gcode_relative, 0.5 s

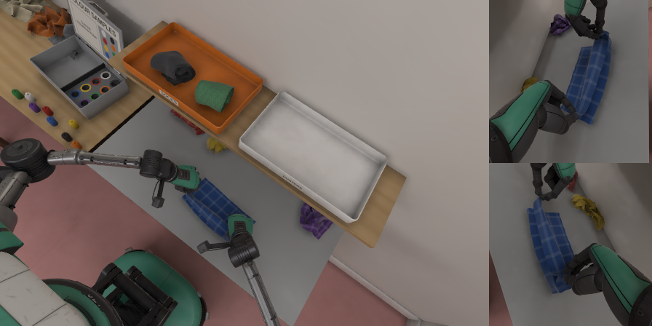R 464 -151 93, -10 -8 -99, 80 58 -13, 0, tips 17 45 122, 22 57 126, 5 54 125, -13 48 121, -28 50 109. L 485 62 93, -9 10 -99, -66 74 14, 0, tips 16 -41 122, 17 -55 124, 7 -45 63, -11 -43 56, -22 -42 51. Base. Camera 322 -179 978, 38 15 -91, 58 -81 11

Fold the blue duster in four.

T1 G91 G1 X20.3 Y-2.8 Z-38.1 A-0.6 B0.6 C0.0 S0.0
T2 G91 G1 X19.9 Y-2.7 Z-38.2 A0.4 B0.6 C0.0 S0.0
